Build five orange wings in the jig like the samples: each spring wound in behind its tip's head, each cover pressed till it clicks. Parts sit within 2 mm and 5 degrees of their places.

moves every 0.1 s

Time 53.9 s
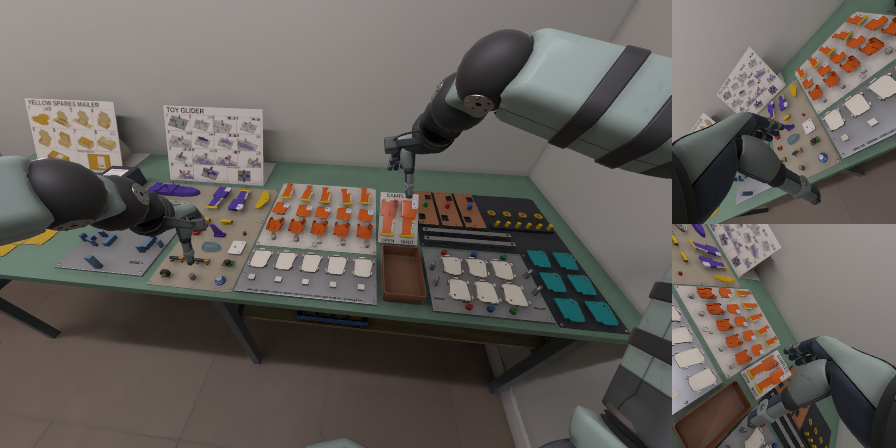C543 R531572358500600499485501599080t513490603i518589604m503590605r489590602e580523284 L429593337500600500515500401081t513510603i518411604m503411605r489410602e409518252 E491543

R500499499 L500499499
R500497499 L500497499
R500493499e499494501 L500493499e500494502
R501486498e500486501 L500486499e500486502
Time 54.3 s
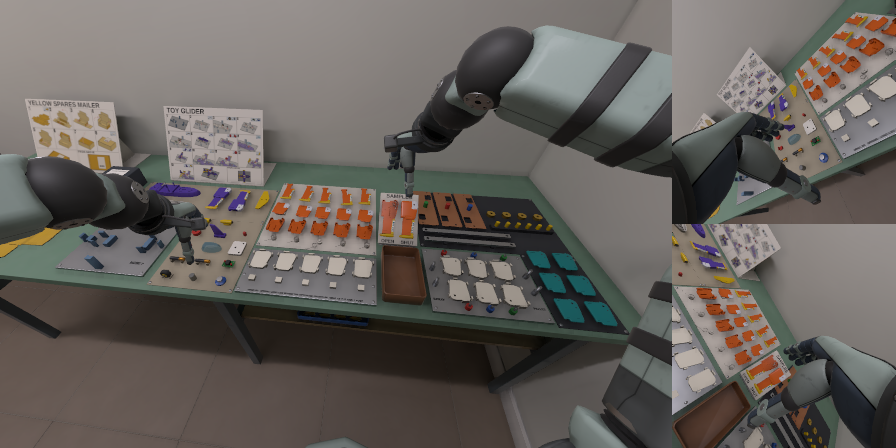C543 R531571358500600499485501599080t513490603i518589604m503590605r489590602e580524284 L429593337500600500515500401081t513510603i518411604m503411605r489410602e409518251 E491543

R501479498e500480501 L500479499e500480502
R500474498e498478501 L500474498e501478501
R500473499e497477501 L501472498e501477500
R500474499e497477501 L500474499e501477501
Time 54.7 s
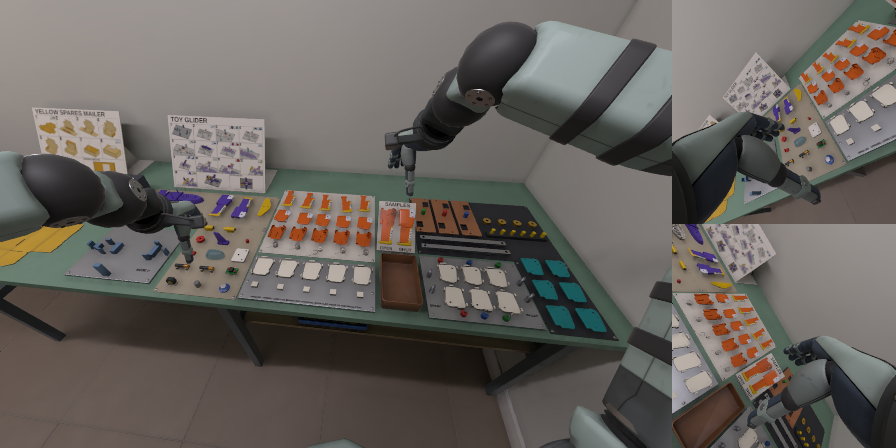C543 R531570358500600499485501599080t513490603i518589604m503590605r489590602e580524284 L429591337500600501515501401081t513510603i518411604m503411605r489410602e409518251 E491543

R500476499e498478501 L500477499e501478502
R500478499e498479501 L500478499e501479502
R500480499e499480501 L501480499e500480502
R500480498e499480502 L500479499e500480502
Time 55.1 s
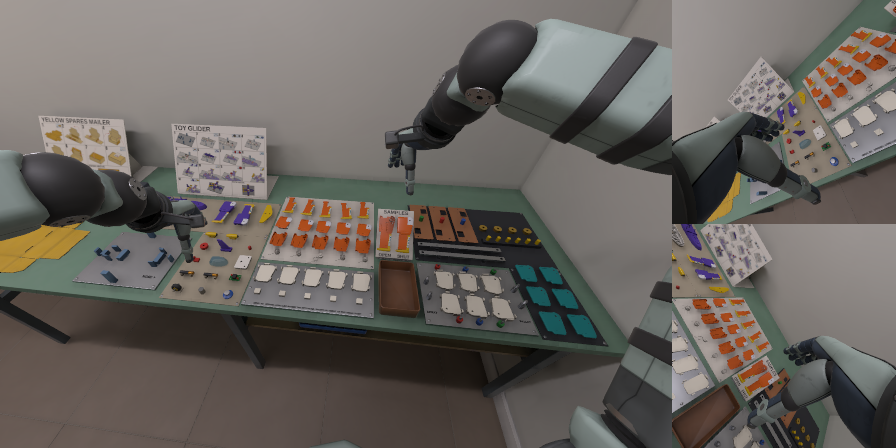C543 R531570358500600499485501599080t513490603i518589604m503590605r489590602e580524283 L429591337500600500515500401081t513510603i518411604m503411605r489410602e410518251 E491543

R500480498e499480502 L500480498e500480502
R500478499e499479501 L500478499e500479502
R500478499e499479502 L500478499e500479502
R500477499e499478501 L500477499e500478502
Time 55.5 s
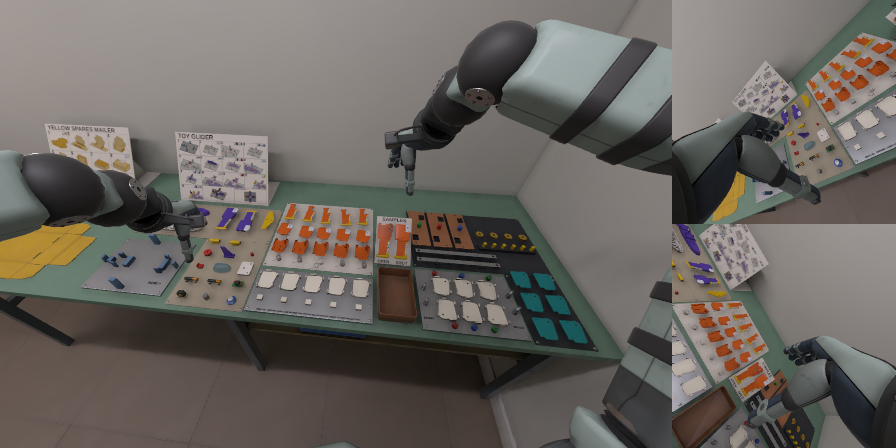C543 R531570358500600499485501599080t513490603i518589604m503590605r489590602e580524283 L429591337500600500515500401081t513510603i518411604m503411605r489410602e410518251 E491543

R501479498e499479502 L500479498e500479502
R500481498e500480502 L500482499e500480503
R500488499e501485503 L500488499e500484505
R500495499 L501494499
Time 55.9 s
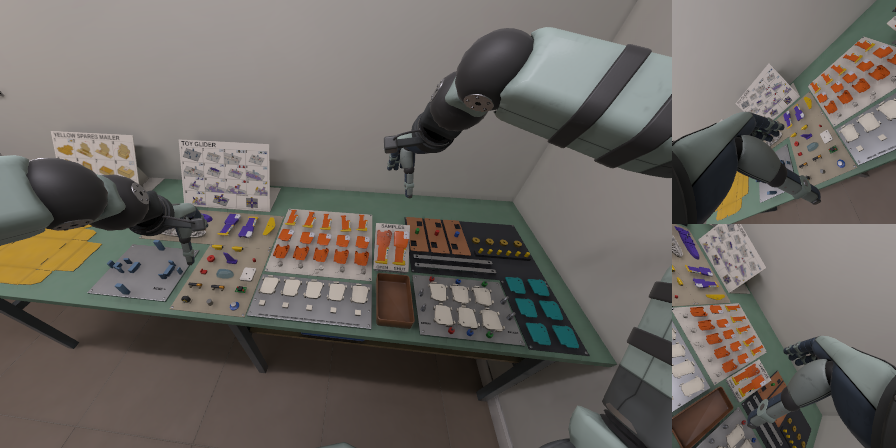C543 R531572358500600499485501599080t513490603i518589604m503590605r489590602e580524284 L429593337500600500515500401081t513510603i518411604m503411605r489410602e409518252 E491543

hold
hold
hold
hold
L500499498 B501499501
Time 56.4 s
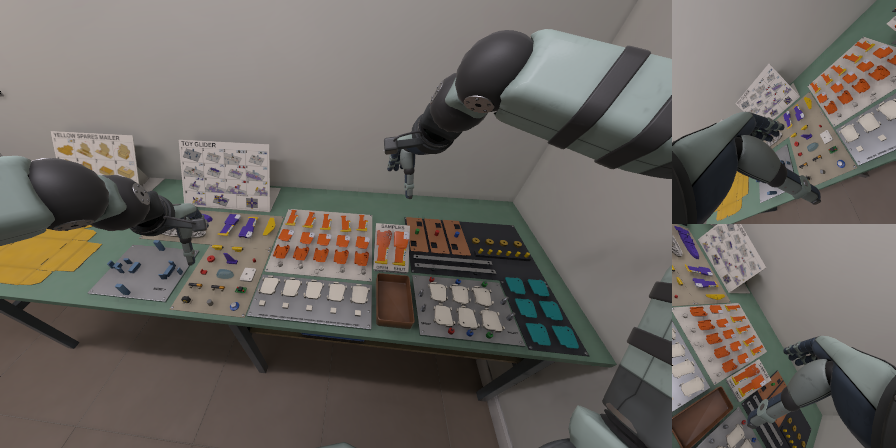C543 R531572358500600499485501599080t513490603i518589604m503590605r489590602e580523284 L429593337500600500515500401081t513510603i518411604m503411605r489410602e410517251 E491543

B504495508
B510488520
B518480534
B526473547
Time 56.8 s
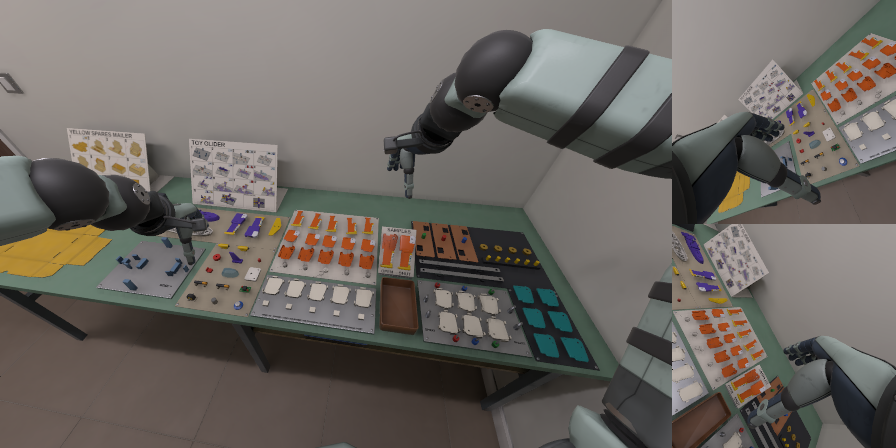C543 R531571359500600499485501599080t513490603i518589604m503590605r489590602e581523286 L429593338500600501515501401081t513510603i518411604m503411605r489410602e410518254 E491543

L503500503 B533467558
B538462568
B541459573
B543456578
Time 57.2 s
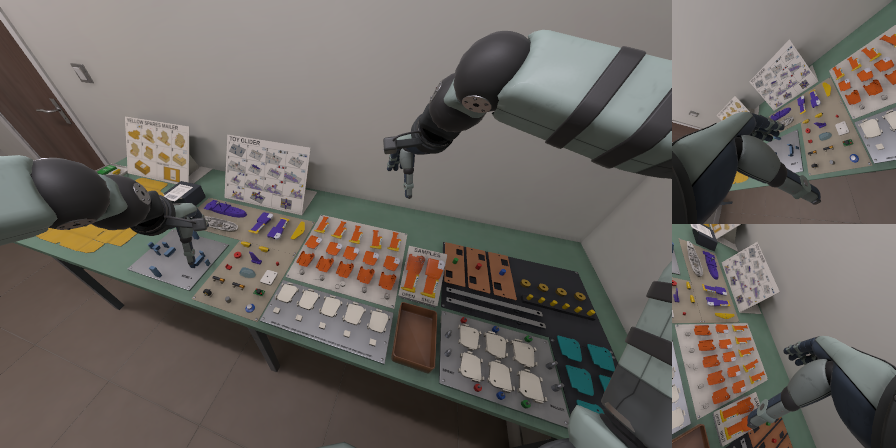C543 R531572359500600499485501599080t513490603i518589604m503590605r489590602e580523284 L429593337500600500515500401081t513510603i518411604m503411605r489410602e409518252 E491543

B544456578
B543458576
B540461571
B536463566
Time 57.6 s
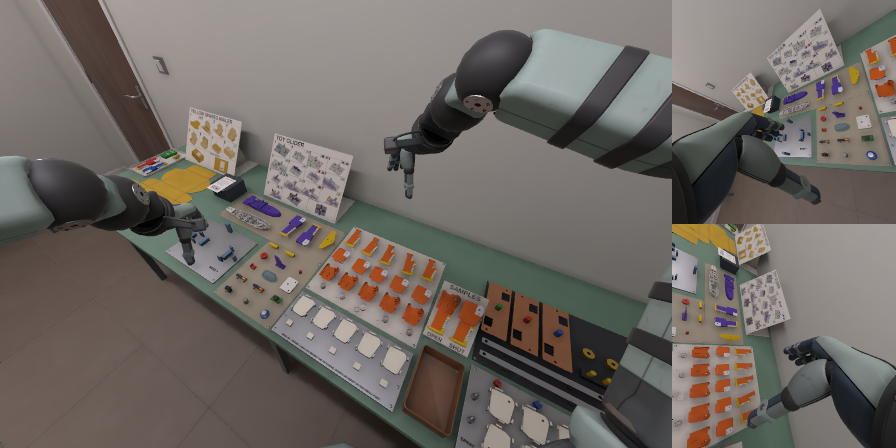C543 R531572358500600499485501599080t513490603i518589604m503590605r489590602e580523284 L428593337500600500515500401081t513510603i518411604m503411605r489410602e409517251 E491543

B530468556
R498497496 B525474546
B518482532
B510490518
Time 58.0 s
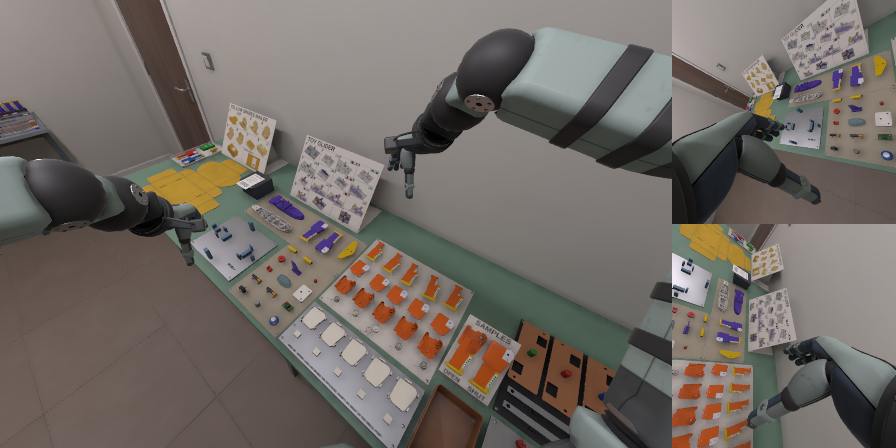C544 R531572357500600499485501599080t513490603i518589604m503590605r489590602e580523282 L428593336500600500515500401081t513510603i518411604m503411605r489410602e408517250 E491543

hold
hold
hold
hold
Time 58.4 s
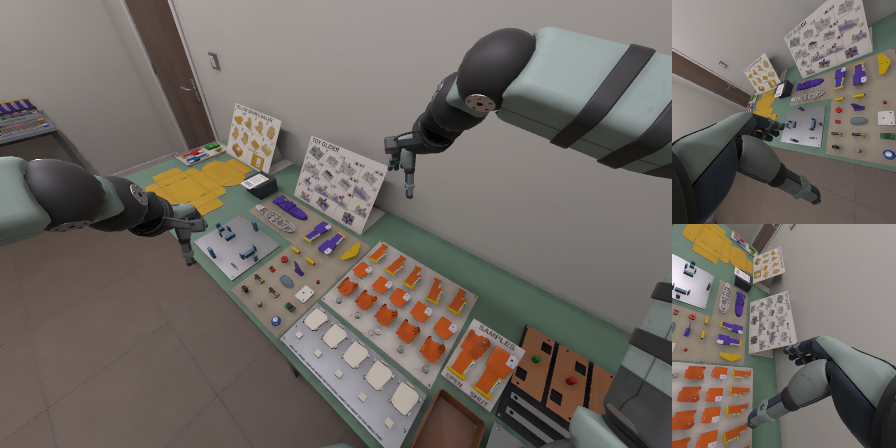C543 R531571358500600499485501599080t513490603i518589604m503590605r489590602e581523284 L429593336500600501515501401081t513510603i518411604m503411605r489410602e410517251 E491543

hold
hold
hold
hold
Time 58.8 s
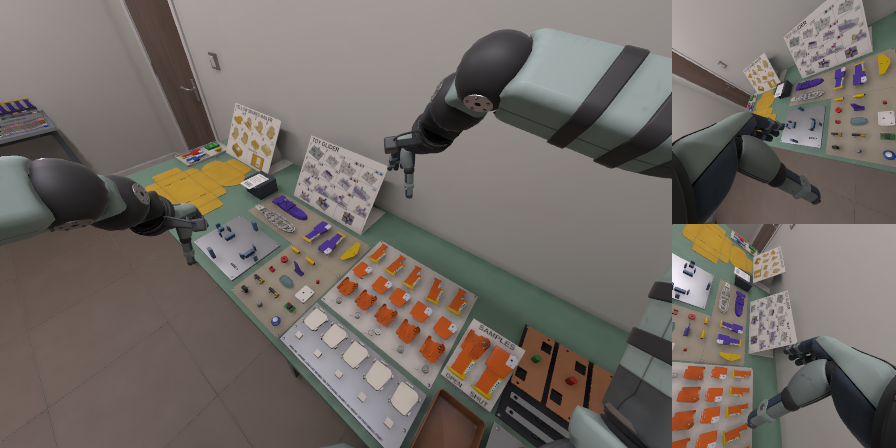C543 R531572358500600499485501599080t513490603i518589604m503590605r489590602e580523283 L429593337500600500515500401081t513510603i518411604m503411605r489410602e409517251 E491543

hold
hold
E499501
E483508
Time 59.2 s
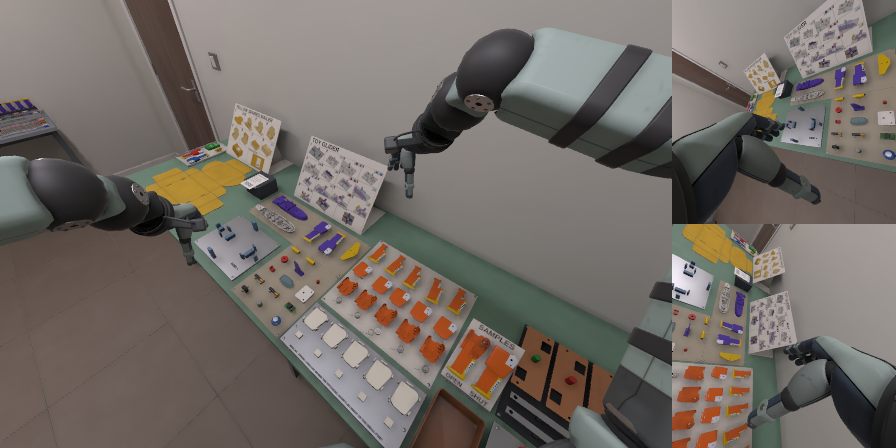C543 R531572358500600499485501599080t513490603i518589604m503590605r489590602e580523284 L429593337500600501515500401081t513510603i518411604m503411605r489410602e409517252 E491543

E456521
E428535
E415542
E426536
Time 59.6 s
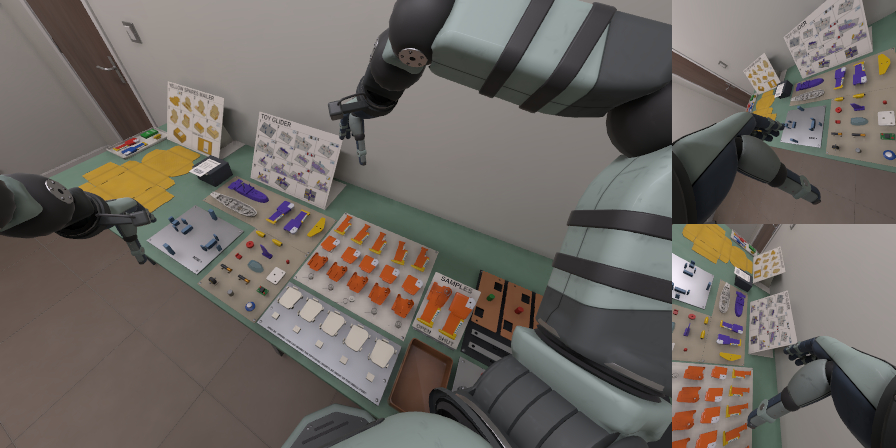C550 R501570363500600499463501593080t513490603i518589604m503590605r489590602e566521302 L406591319500600500538500407081t513510603i518411604m503411605r489410602e407515231 E478550

hold
hold
hold
hold
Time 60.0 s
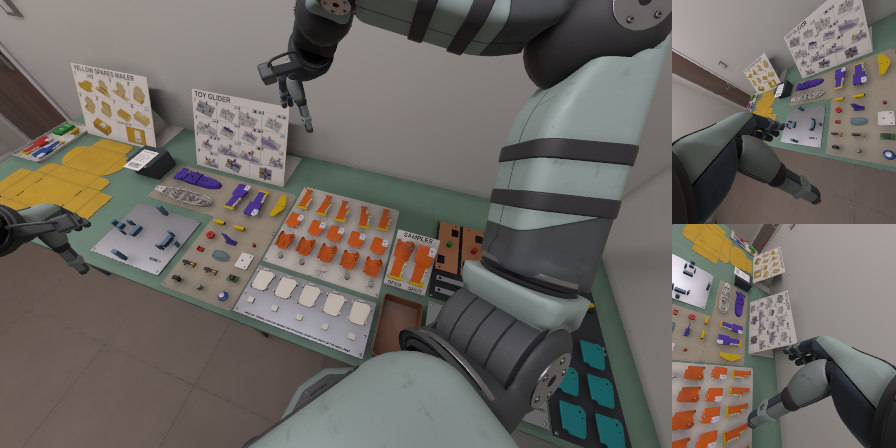C554 R480568363501600499448501586080t513490603i518589604m503590605r489590602e554519313 L393589304500600500552500415081t513510603i518411604m503411605r489410602e408514218 E469554

hold
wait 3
Rr500496501
Ri501500500m501500500r500476499
Ri502500500r501449481
